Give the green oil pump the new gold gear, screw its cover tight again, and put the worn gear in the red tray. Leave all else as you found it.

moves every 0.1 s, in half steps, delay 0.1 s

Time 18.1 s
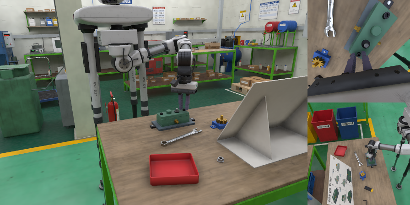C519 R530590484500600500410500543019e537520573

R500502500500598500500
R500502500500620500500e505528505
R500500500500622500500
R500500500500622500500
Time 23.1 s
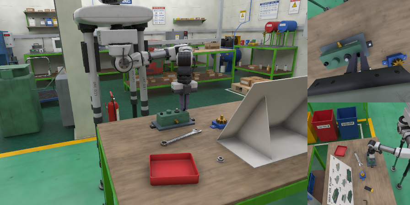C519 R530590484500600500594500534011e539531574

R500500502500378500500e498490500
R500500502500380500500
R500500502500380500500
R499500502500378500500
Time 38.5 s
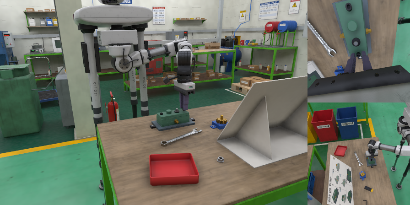C519 R530590484500600500471500596020e538524574

R500502500500614500500e504528501
R500500500500614500500
R500500500500612500500
R500500500502612500500
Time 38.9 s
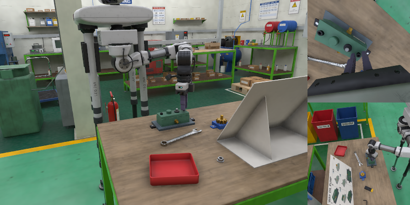C519 R530590484500600500551500586020e539529574

R500500500502614500500
R500500500500614502500
R500500500500614502500
R500500500500612500500
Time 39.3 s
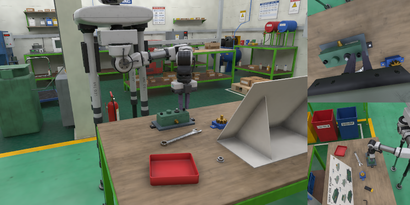C519 R530590484500600500598500521020e539532574

R500500500500612500500e502520500
R500500500500614500500
R500500500502614500500
R500500500502614500500
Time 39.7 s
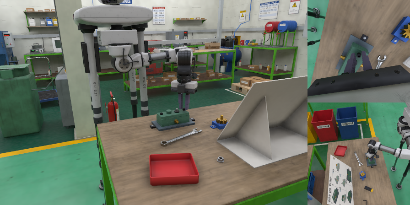C519 R530590484500600500582500442020e539535574

R500500500500612500500
R500500500500606500481
R500500500500572500500
R500500500502534500500
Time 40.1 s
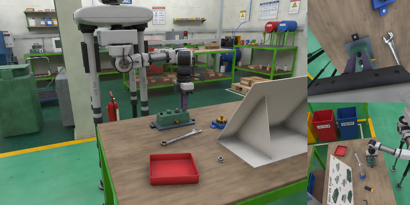C519 R530590484500600500518500402020e540537574

hold
hold
hold
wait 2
R500500502500454500500
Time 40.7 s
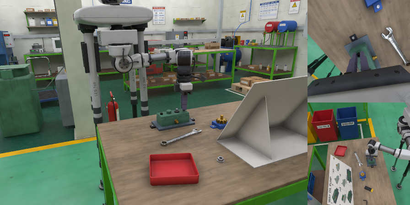C519 R531590484501600500510500401011e540537574

R500500502500408500500e500498500
R500500502500388500500
R500500500498386500500
R500500500498386500500
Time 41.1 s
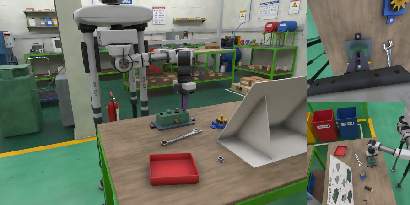C519 R530590484500600501558500418011e540536574

R500500500500386500500
R500500500500388498500
R500500500500388498500
R500498500500388500500
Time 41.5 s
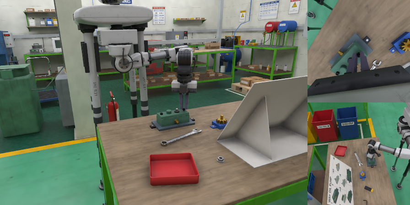C519 R530589484500600500599500487011e539533574

R500498500498388499500
R500498500500388498500e499490502
R502498500500388500500
R502498500500388500500
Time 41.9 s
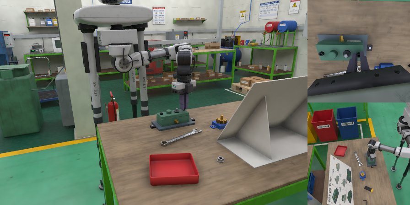C519 R530589484500600500577500563011e539530574

R502498501500386498500
R502496501500386498500
R502496501500388498500
R500496500500388500500
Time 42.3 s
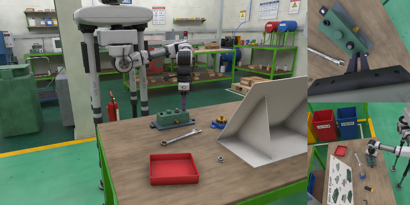C519 R530589484500600500506500600011e538526574

R500498502500388500500e496482501
R500500500500388500500
R500500500500394500500
R500498500500430500500
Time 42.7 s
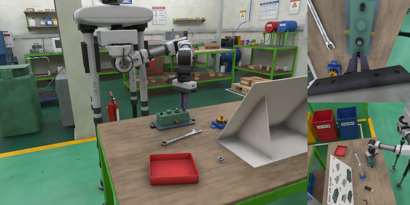C519 R530589484500600500432500573011e537522574

R500498500500468500500
R500500500500490500500
hold
hold
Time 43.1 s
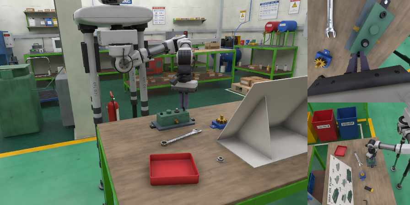C519 R530589484500600500411500546011e537519574

R500502500500500500510
R500504500500500500509
R500504500
hold
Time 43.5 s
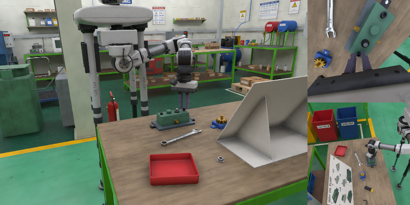C519 R531589484500600500411500546020e537520573

hold
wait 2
R500490500500544500500
R500482500500588500500
R496480499500610500500e504520501
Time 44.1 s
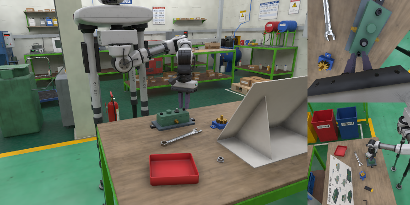C519 R530588484500600500423500564020e537520574

R493482498500612500500e505522497
R486488495500612500500e505520497
R482494494500610500500e506520490
R479498491500610500500
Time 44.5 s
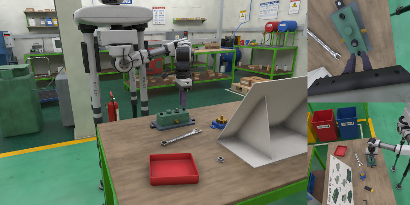C519 R528585483500600500493500600020e538524574

R479500491502612500500
R477502491502612500500
R475500492500612500500
R477500491500612502500
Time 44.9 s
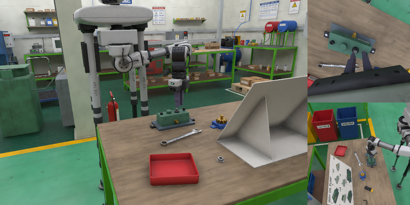C519 R524585481500600500567499574020e539528571

R477500491500612500500
R477502491500610500500e506526484
R477500491500610500500
R477500491502612500500
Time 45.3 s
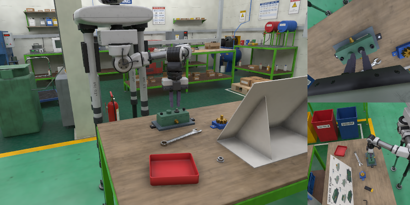C519 R519585480500600500600500502020e541532568

R475500492502612500500
R475500492500610502500
R477500491500610502500
R477500491500612500500
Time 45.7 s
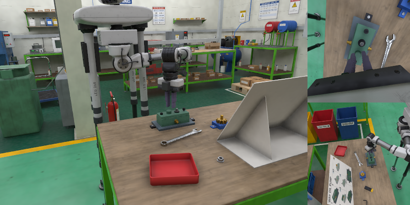C519 R514585478500600500570500429020e542535564

R477500491500612500500e503518481
R477500491502612500500e505522478
R477500491502612500500e502516477
R477500491500610500500e500482485
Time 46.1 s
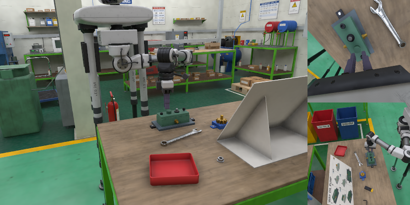C519 R509585476500600500496500400020e542539560

R478502493500610500500e499474488
R480502495500612500500
R484510494502612500500
R490512494502612500500
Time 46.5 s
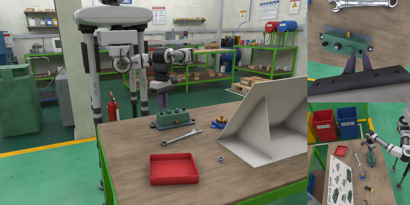C519 R505585475500600500425500434020e543537557

R495518497500610500500
R498522500500610502500
R500522500500602500500
R500518500500566500500
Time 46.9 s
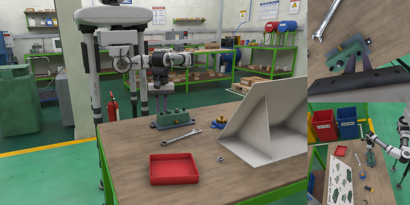C519 R504589474500600500400500508020e543541555

R500510500500526500481
hold
hold
R500500500
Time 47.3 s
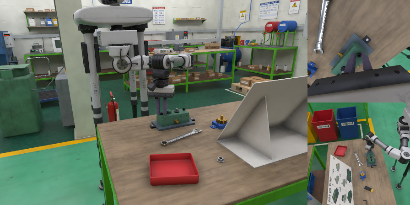C519 R504591474500600500404500528014e543543555

hold
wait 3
R502500500500450500500
R502500500500400500500
R502500500500380498500e502492500
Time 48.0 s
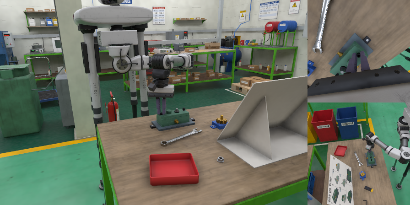C519 R504591474500600500401500515012e543543555

R500500500500378500500
R500500500500378500500
R500500500500378500500
R500500500500378500500
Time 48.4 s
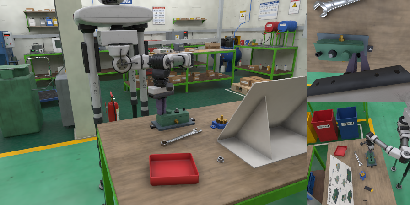C519 R504591474500600500425500434012e543541555

R500500500500378500500e501494504
R500500500500380500500
R500500500500380498500
R500500500500378498500
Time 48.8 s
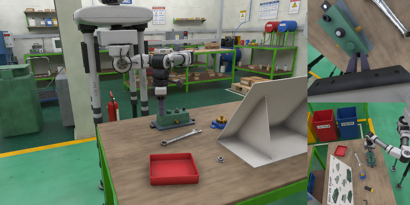C519 R504591474500600500504500400012e543539556

R500500500498378500500
R500500500498380500500e499490504
R500500500500380498500
R500500500500378498500
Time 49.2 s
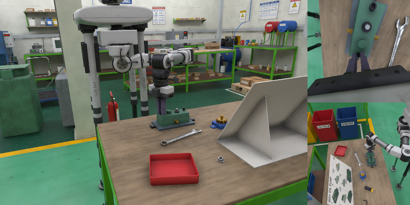C519 R504591474500600500580500439012e543536556

R502500500500378498500e500490500
R502500500498378499500
R502500500498378499500
R502500500500380500500
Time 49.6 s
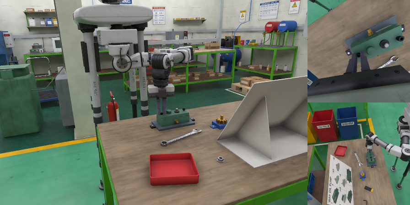C519 R504591474500600500597500523012e542533556

R502500500500380500500
R502500500500378498500
R502500500500378498500
R502500500500378498500
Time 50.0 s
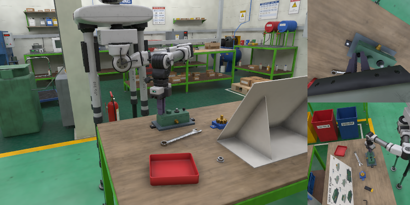C519 R503591474500600500544500590012e542529556

R502500500500378500500
R502500500500380500500
R502500500500386498510e496482501
R502500500500424498507
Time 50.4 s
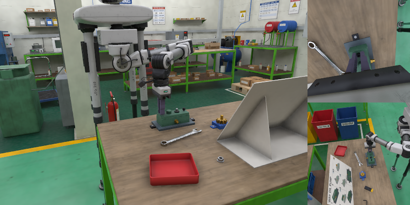C519 R503591474500600500459499591012e541524556

R502500500500466498500
R502500500500490500500
hold
hold
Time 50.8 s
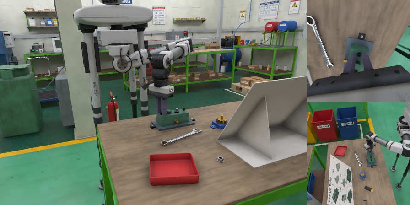C519 R504591474500600500429500571021e541523556

hold
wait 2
R498500500500548500500
R499500502500598500500
R500500502500620500500
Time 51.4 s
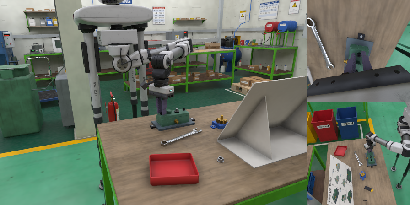C519 R504591474500600500439500579019e541523556

R500500500500622500500
R500500500500622500500e504526499
R500500500500620500500
R500500500500620500500
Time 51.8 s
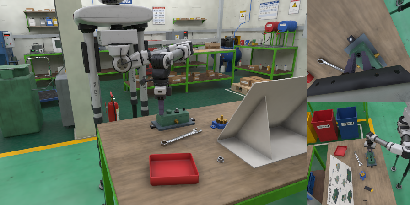C519 R504591474500600500522500598019e542528557

R500500500500622500500
R500500500502622500500
R500500500502622500500e503522497
R500500500500622500500
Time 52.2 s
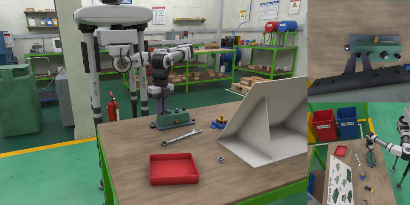C519 R504591474500600500589500545019e542531556

R500500500500620500500
R500500500500620500500
R500500500500622500500
R500500500500622500500
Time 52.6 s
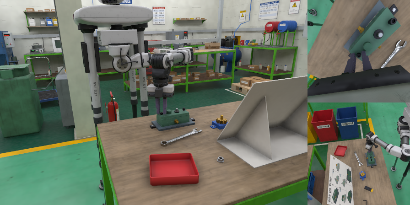C519 R504591474500600500592500460019e543535556

R500500500502622500500e500516494
R500500500502620500500
R500500500500620500500
R500500500500622500500
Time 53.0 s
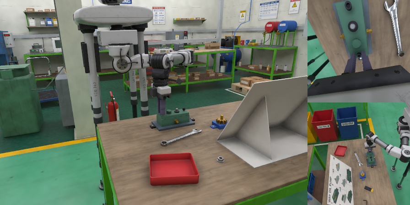C519 R504591474500600500527500404019e543538556

R500500500502622500500
R500500500502622500500
R500500500502620500500e501516498
R500500500500620500500
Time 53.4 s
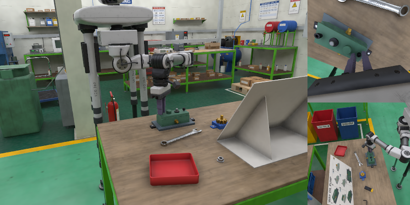C519 R504591474500600500443500418019e543540556

R500502498500622500500
R500500500502622500500
R500500500502614500481
R500500500500576500500
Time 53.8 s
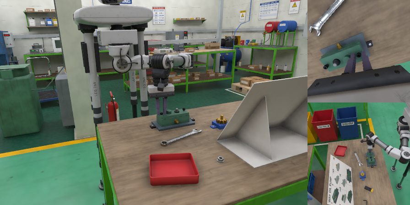C519 R504591474500600500400500492019e543543555

R500500500500534500500
R500500500500510500500
hold
hold
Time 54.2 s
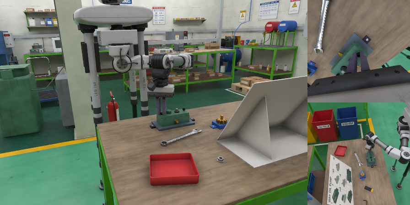C519 R504591474500600500404500527011e543543555

hold
hold
R500500500500450500500
R500500500500402500500e500496498
R500500500500380500500
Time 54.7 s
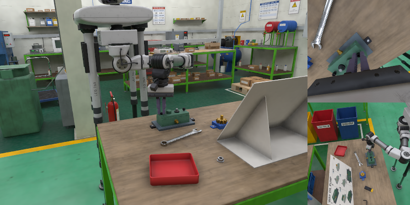C519 R504591474500600500400500504011e543543555

R500500500498380500500
R500500500498380500500
R500500500500380500500e500494502
R500500500500378500500
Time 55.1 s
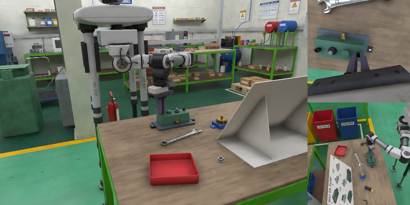C519 R503591474500600500433500426011e543541556

R500500500500378500500
R500500500500378500500
R502500501500380500500
R500500502500380500500e498490500
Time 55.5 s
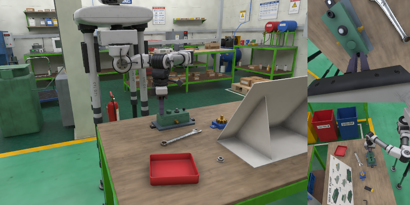C519 R503591474500600500514500401011e543539556

R500500502500378498500
R500500502500378498500
R500500502500378498500e500490502
R500500502500380498500
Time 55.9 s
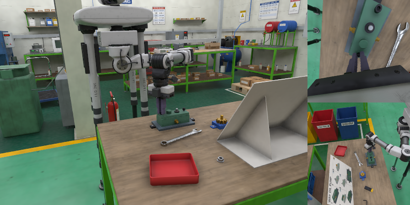C519 R504591474500600500586500448011e542536556

R500500502498380500500
R500500502498378500500
R500500502500378500500
R500500502502380500500
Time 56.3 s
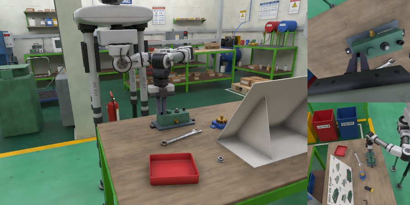C519 R504591474500600500594500533011e542533557

R500500502500380500500
R500500502500378500500
R500500502500378500500e496480499
R500500502500380500500
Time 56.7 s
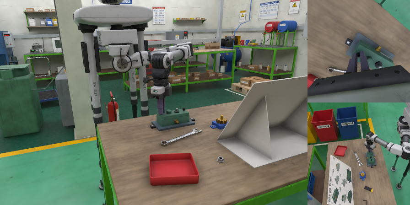C519 R504591474500600500534500594011e542529557

R500500500500380500500
R500500500500378500500e498482499
R500500500500386500510
R500500500500424500509
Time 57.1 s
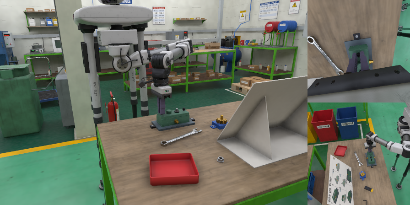C519 R504590474500600500450500587011e541524557

R500500500500466500500
R500500500500490500500
hold
hold
